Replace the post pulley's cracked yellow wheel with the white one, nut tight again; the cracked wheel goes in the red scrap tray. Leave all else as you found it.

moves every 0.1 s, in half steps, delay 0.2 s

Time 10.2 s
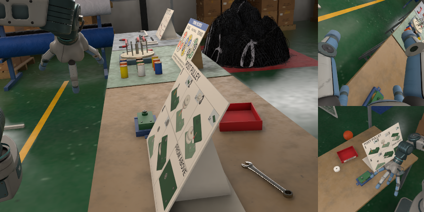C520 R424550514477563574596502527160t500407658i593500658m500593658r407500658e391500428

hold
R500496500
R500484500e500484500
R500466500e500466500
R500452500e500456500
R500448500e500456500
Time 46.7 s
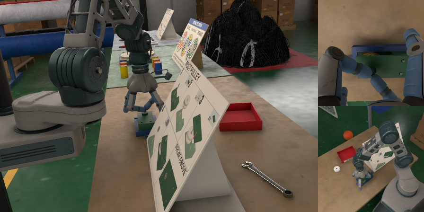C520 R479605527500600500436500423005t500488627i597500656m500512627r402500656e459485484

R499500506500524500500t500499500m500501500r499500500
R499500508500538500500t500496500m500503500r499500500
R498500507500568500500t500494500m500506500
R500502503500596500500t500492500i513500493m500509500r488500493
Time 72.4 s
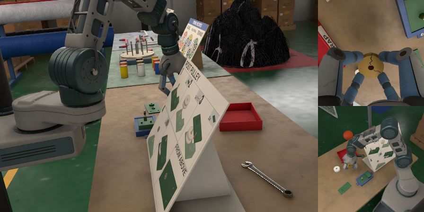C520 R517588536518596520467487593050t500465657i535500658m500535658r465500658e466485479

R581506485509534496500
R583508478510536497500
R584510475510536497500
R583510474509534498500
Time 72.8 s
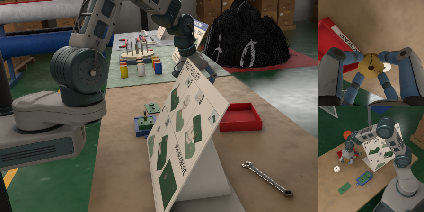C520 R535590534526594521491481598050t500465657i535500658m500535658r465500658e473488480

R579510476508532497500
R569508479508528497500
R556508481506524498500
R539504486504518499500
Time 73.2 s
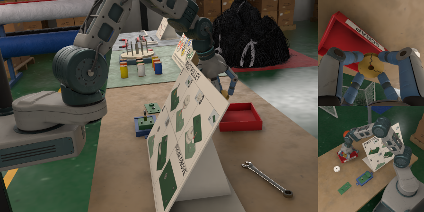C520 R551592528532593520514475596050t500465657i535500658m500535658r465500658e481492481

R527504493503512498500
R515500497
hold
hold
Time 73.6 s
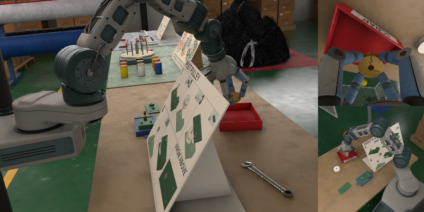C520 R558593527534592519523472593050t500465657i535500658m500535658r465500658e484494481

hold
R500512500496500505500
R503526500492500513500t500509497i484501494m500483493r515501494
R505540504490500517500i484501494r515501494
R504546505490500517500i484501494r515501494
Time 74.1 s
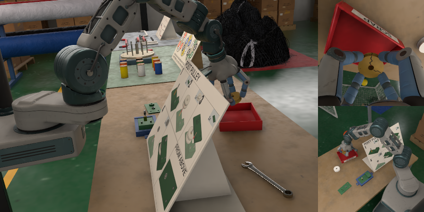C520 R558594526532593517523474594050t500465657i535500658m500535658r465500658e486496483

R502544503490500517500t500510497i484501494r515501494
R503540500493500515500i484501494r515501495
R500532500496500511500i484501494r515501495
R500522500495500506500i484501494r515501495
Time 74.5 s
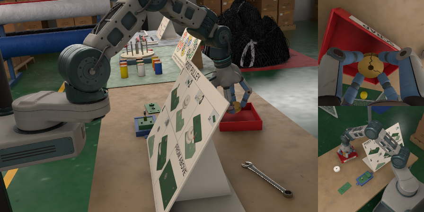C520 R558604527519598511526484595050t500465657i535500658m500534657r465500657e493504489

R500510500i484501494r515501495
R498506501i485501494r516501494
hold
hold
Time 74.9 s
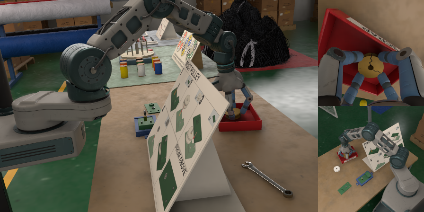C520 R558608527515598508526488596050t500465657i534500657m500534657r465500657e495506491

R500500500t500505499i492501498m500492498r508501498
Rt500499500i500500501m500500501r499500500
Rt500498500i502500500m500502500r498500500
Rt500496500i504500500m500504500r496500500
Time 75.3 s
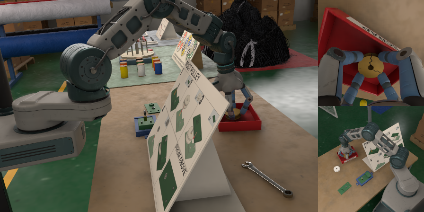C520 R558608527516598508526488596052t500464658i535500658m500535658r465500658e495506490

Rt500494500i507500499m500507499r494500500
Ri507500500
Ri507500500
Rt500499500i505500500
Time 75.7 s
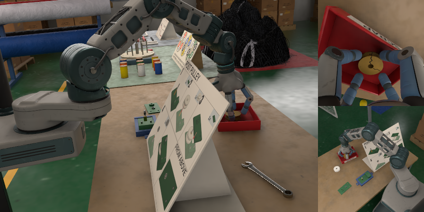C520 R558608527516598508526488596063t500458658i541500657m500541657r459500658e495506490

R500484500
R500456500i502500500
R498432504500498500500i499500500
R496420508500492497500i497500500e474470485
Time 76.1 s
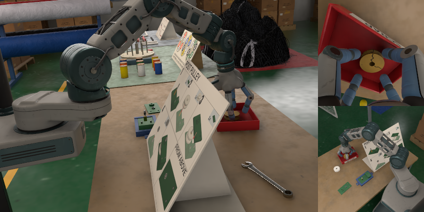C520 R558604527516598508526488596066t500457658i545500657m500543657r458500658e494504490

R490430517500484493500
R482456526502476489500
R478478534502470486500
R476486535501468484500
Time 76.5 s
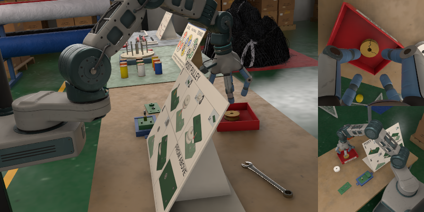C520 R556590530520597511515486598066t500457658i543500657m500543657r457500658e488498488

R478488534500468483500
R478490534503468483500
R478492534501466484500
R479492533499466486500
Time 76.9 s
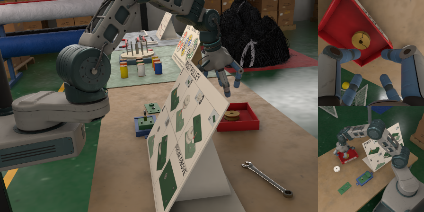C520 R552587538528594517490485598066t500457658i542500657m500543657r457500658e482494487

R483494530496466488500
R483498527496466491500
R485500523494466492500
R487502522492466493500
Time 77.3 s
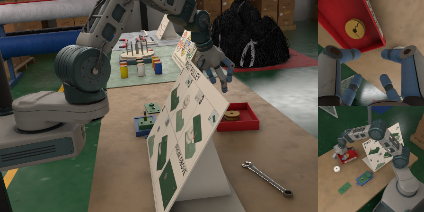C520 R548586544531592523464489593066t500457658i542500657m500543657r457500658e479493488

R488504521489466496500
R490506517486466495500
R492508516486466495500
R490508517488466497500
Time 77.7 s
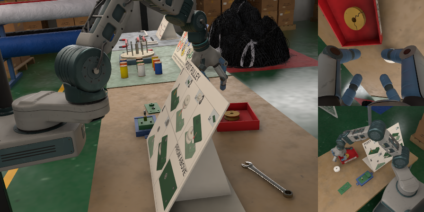C520 R545587549529593524442498581066t500457658i542500657m500543657r457500658e479493490

R488514521485470503500
R484522529483476510500
R482530536479482515500
R480534540478490521500
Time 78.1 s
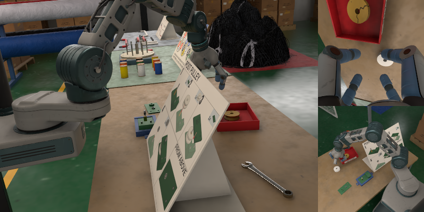C520 R543590553522595519425504566066t500457658i542500657m500543657r457500658e481496496

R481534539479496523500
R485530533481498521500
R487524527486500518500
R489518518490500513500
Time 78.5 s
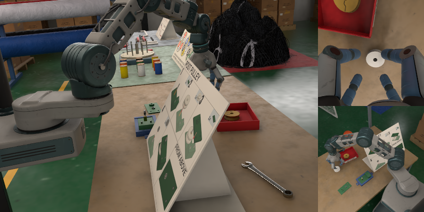C520 R538597561506600505421502562066t500457658i542500657m500543657r457500658e487505510

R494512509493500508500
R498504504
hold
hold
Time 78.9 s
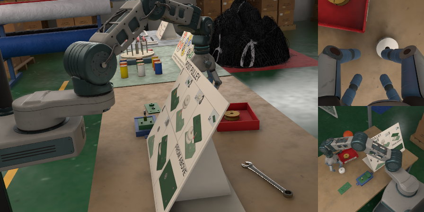C520 R537600563500600500421500562066t500457658i542500657m500543657r457500658e489510515

hold
R481504484
R459506465
R448508454
R450514455e476476458
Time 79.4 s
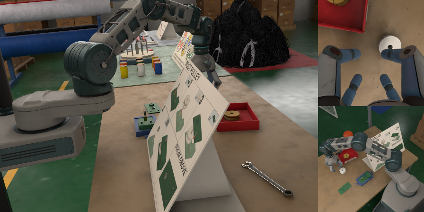C520 R534600561500600500421500562066t500457658i542500657m500543657r457500658e487506512

R466528471e488492477
R485538486e500508497
R496540498
R500532500
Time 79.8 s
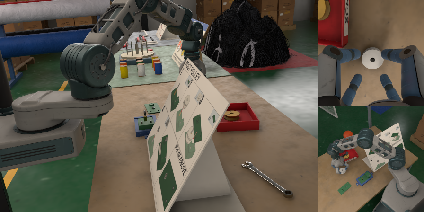C520 R525605553500600500421500562066t500457658i542500657m500543657r457500658e484504507

R502516499
R500506500
hold
hold
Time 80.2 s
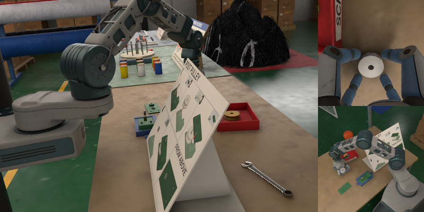C520 R525610553500600500421500562066t500457658i542500657m500543657r457500658e485506508

Rt500507500i494500500m500495500r506500500
Rt500513500i488500500m500488500r512500500
Rt500513500i488500500r513500500
Rt500513500i488500500m500488500r513500500
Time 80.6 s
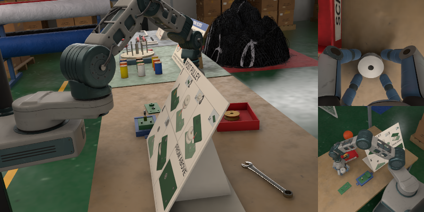C520 R525610553500600500421500562057t500463658i538500657m500539657r462500658e485506508

Rt500503498i497500498m500496498r504500498
Rt500506496i491500495m500489495r510500495
Rt500509494i485500492m500483492r516500492
Rt500510496i484500494m500482493
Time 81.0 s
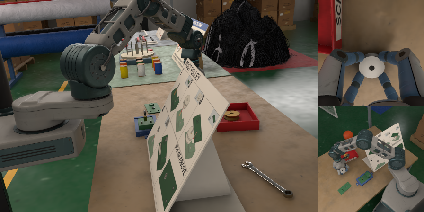C520 R525610553500600500421500562051t500467658i535500658m500537658r465500658e485506508

R500496500m500483494
R500478500
R500458500
R500452500
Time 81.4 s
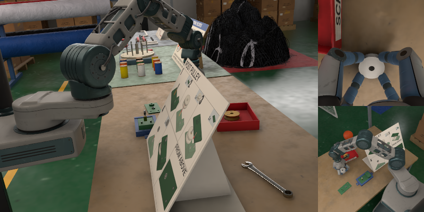C520 R525609553500600500421500562050t500467657i534500657m500536657r465500657e484505508

R500462500
R500478500
R500492500
hold
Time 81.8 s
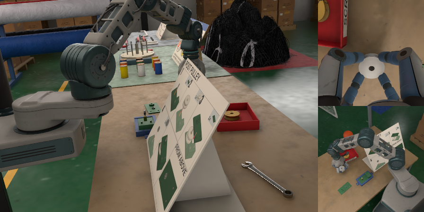C520 R525601553500600500421500562050t500467657i534500657m500536657r465500657e483501506

hold
R483490490503500498500
R462480479508500494500
R442468466511500492500
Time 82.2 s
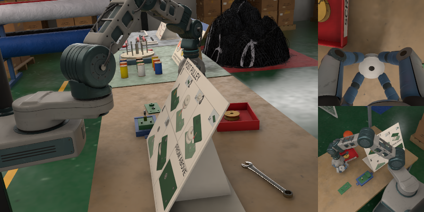C520 R524600553501600501421500562050t500467657i534500657m500536657r465500657e482500505

R433464460513500490500i486501495r516501494
R424466457511500492500i486501495r516501494
R418470453506500495500i486501495r516501494
R414480451i485501495r516501494
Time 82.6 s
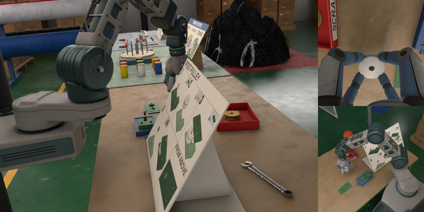C520 R511593545508599510421500562050t500467657i534500657m500536657r466500657e470489491

R416492453498500504500i485501495r516501494
R416502453493500508500i485502495r516502494
R422510455488500511500i486502495r516502494
R433512463487500510500i486502495r516502494
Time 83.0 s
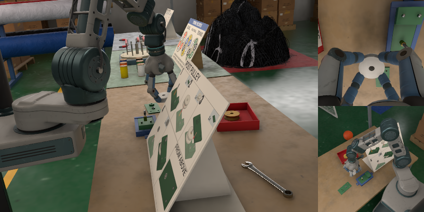C520 R493591535507599509421500562050t500467657i534500657m500536657r466500657e459482480

R444512472489500508500t500509497i485502495r516502494
R459510478490500507500i485502495r516502494
R474508485493498508500i485502495r516502494
R487504492i486502495r516502494
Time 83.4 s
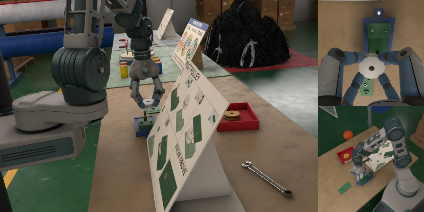C520 R481593528502600502422500562050t500467657i534500657m500536657r466500657e456481478

R495500496498500501500i486502495r516502494
Ri485502495r516502494
Ri485502495r516502494
Ri485502495r516502494
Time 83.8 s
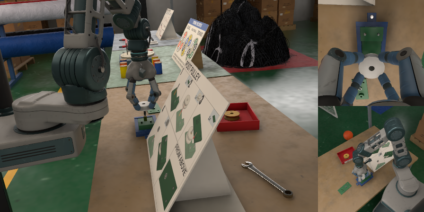C520 R479594527500600500421500562050t500467657i534500657m500536657r466500657e456481478

Ri486502495r516502494
R501504502i486502495r516502494
R501516502i485502495r516502494
R500530500i485502495r516502494
R500534500i485503495r516503494
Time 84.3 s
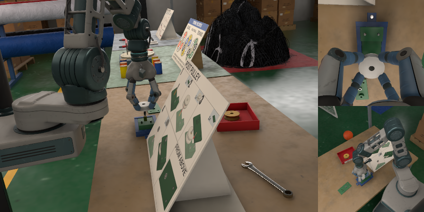C520 R479595527500600500421500562050t500467657i534500657m500536657r466500657e456481479

R502532499i485503495m500483494r516503494
R500528497i485503495r516503494
R499524498i485503495r516503494e505514506
R500522500i485503495r516503494e506512511
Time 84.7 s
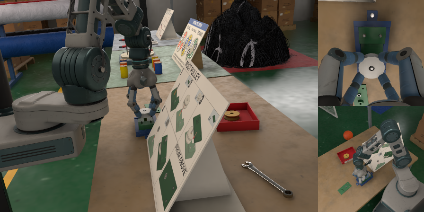C520 R479602527500600500421500562050t500467657i534500657m500536657r466500657e458483484

R500520500t500508497i485503495r516503494e506508511
R500514500i486503495r516503494
Ri485503495r516503494
Ri485503495r515503495
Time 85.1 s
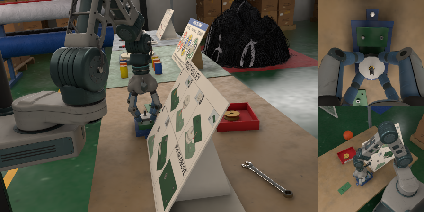C520 R479606527500600500421500562050t500467657i534500657m500536657r466500657e459485486

Rt500508498i485503495r515503495
Rt500506498i489502496m500487495r512502496
R500500500t500502500i496501499m500496499r504501499
Rt500499500i501500500m500501500r499500500
Rt500497500i503500500m500503500r497500500
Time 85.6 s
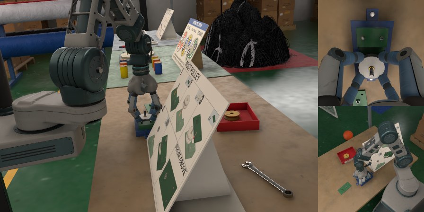C520 R479606527500600500421500562050t500467657i534500657m500536657r465500657e459485485

Rt500495500i505500500m500505500r495500500
Rt500481500i518500500m500517500r483500500
Rt500476500i523500500m500523500r477500500
Rm500518500
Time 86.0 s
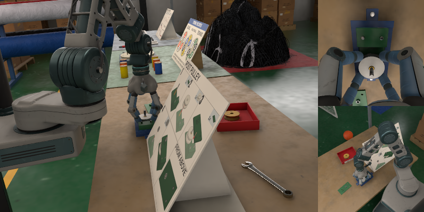C520 R479606527500600500421500562058t500463657i538500657m500540657r462500657e459485486

Ri511500500r489500500
Rm500503500
R500494500
R500470500
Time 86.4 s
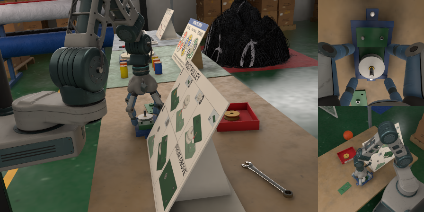C520 R479606527500600500421500562100t500441657i559500657m500559657r441500658e459485486

R500446503500498500500
R501440519500488500500
R506452538500478500500
R508474554500470500500
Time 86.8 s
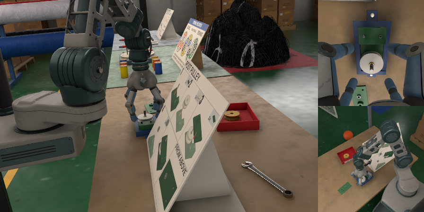C520 R479599527500600500420500560100t500440657i560500657m500560657r441500658e457482481

R510494560498464501500
R509502563498462501500
R509502563500464500500
R507500560502464499500
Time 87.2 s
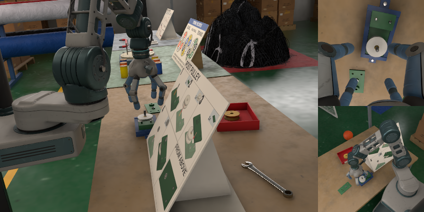C520 R481594538500600499409500540100t500440657i560500657m500560657r441500658e459484489

R507502560502464499500
R508502561502464499500
R509502563500464500500
R510502560500462500500
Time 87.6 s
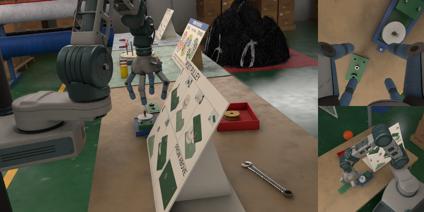C520 R482594551500600500401500515100t500440657i560500657m500560657r441500658e461487499

R508506558502464499500
R507520550502470499500
R505536536502478499500
R504542522502488499500
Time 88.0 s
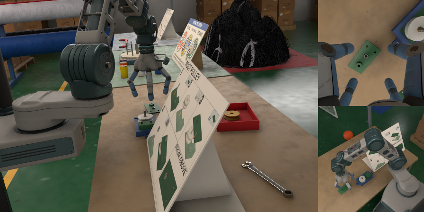C520 R484595564500600500401500488100t500440657i560500657m500560657r441500658e463492509

R502536509502496499500
R498522501
hold
R500500500500500500500
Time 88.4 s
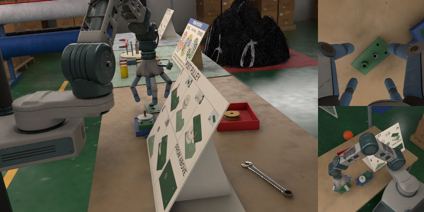C520 R485603568500600500402500480100t500440657i560500657m500560657r441500658e464495514

hold
R500500500
R499504498
R499520498
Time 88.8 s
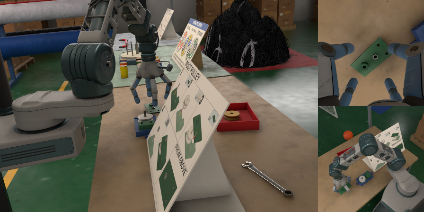C520 R485604568500600500402500480100t500440657i560500657m500560657r441500658e464496514

R499536498500498500500
R500538500
R499530498
R500516500
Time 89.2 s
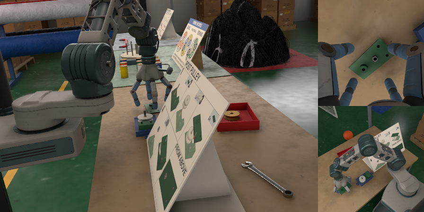C520 R484609568500600500402500479100t500440657i560500657m500560657r441500658e465498516

hold
hold
Rt500512500i488500500m500488500
Ri499500500
Rt500512500m500488500
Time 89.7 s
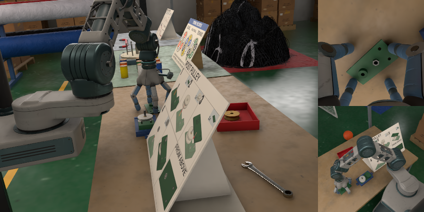C520 R484611568500600500402500479100t500440657i560500657m500560657r440500658e465499517

Rt500512500i501500500m500488500r501500500
Rt500512500m500488500r501500500
Rt500512500m500488500r501500500
Rt500512500m500488500r501500500
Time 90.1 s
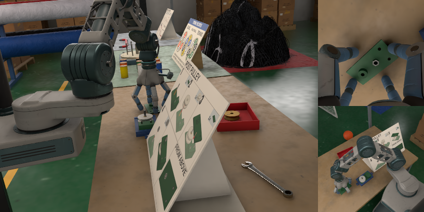C520 R484611568500600500402500479069t500457657i560500657m500545658r439500658e465499517

Rt500512500m500488500r501500500
Rm500488500r501500500
Rt500502499i496500500m500498499r504500500
Rt500504497i490500499m500492496r509500499
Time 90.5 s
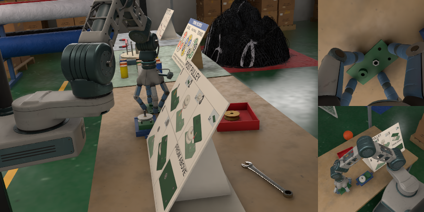C520 R484611568500600500402500479046t500468658i560500657m500533658r439500657e465499517

R499506498i490500500
Rt500506498i489500499m500491496r510500499
Rt500505499i491500500m500493498r509500500
Rt500505499i491500499m500493498r508500500
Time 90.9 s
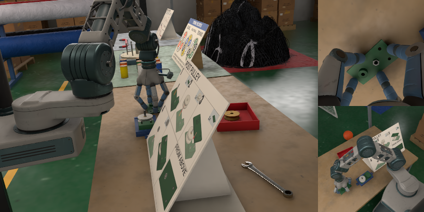C520 R484611568500600500402500479036t500472656i555500657m500528656r444500657e465499517

Rt500506499i491500500m500492498r508500500
Rt500506498i490500499m500491497r509500499
R500502500t500507498i488500499m500490497r511500499
R500496500t500508497i487500498m500488495r512500498
R500486500i485500498m500487495r513500498
R499476498t500509496i484500498m500486494r515500498
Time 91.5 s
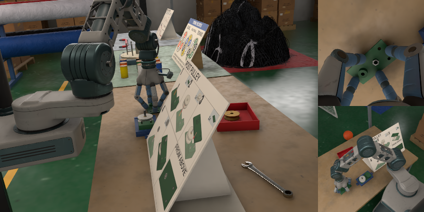C520 R484611568500600500402500479036t500473657i553500657m500527656r447500657e465499517

R499474498t500510495i483500497m500485493r516500497
R500474500
R501480502
hold
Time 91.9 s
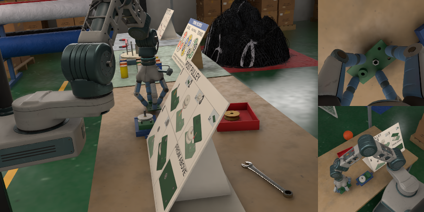C520 R484607568500600500402500479036t500473656i553500657m500527656r447500657e465496515

hold
hold
R498470491
R498444477500502500500
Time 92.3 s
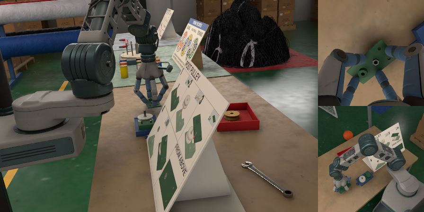C520 R484605568500600500402500479036t500473656i553500657m500527656r447500657e464496514

R494444448500504500500e487470435
R492460422
R490478403500504500500
R490492398500506500500
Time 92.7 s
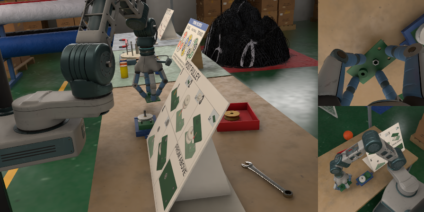C520 R483596561500600500402500481036t500473656i553500657m500527656r447500657e462489502

R488502397498506501500
R490504396498504501500
R489502401498504501500
R489502411498504501500
